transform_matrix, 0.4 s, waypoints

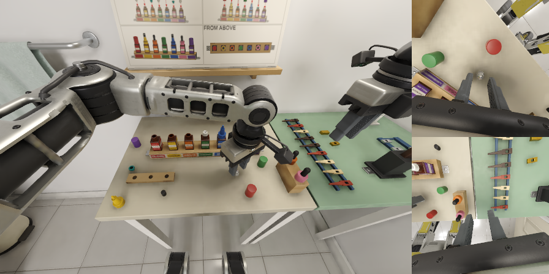R 348 -319 172, 1 0 -100, 21 -98 0, 30. L 342 -95 41, 0 0 -100, -54 84 0, 30. Base. Head 0 45. Camera 121 0 389, 71 0 -71, 0 -100 0
right matrix: 0.977 0.214 0.006 0.348 0.214 -0.977 0.004 -0.319 0.007 -0.003 -1.000 0.172; gripper: 0.030
left matrix: -0.842 -0.540 -0.003 0.342 -0.540 0.842 -0.003 -0.095 0.004 -0.001 -1.000 0.041; gripper: 0.030
base: 0.000 0.000 0.000
head: -0.003 0.785

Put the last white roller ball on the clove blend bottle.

right matrix: 0.977 0.214 0.006 0.349 0.214 -0.977 0.004 -0.319 0.006 -0.003 -1.000 0.172
left matrix: -0.842 -0.540 -0.004 0.342 -0.540 0.842 -0.003 -0.095 0.005 0.000 -1.000 0.023
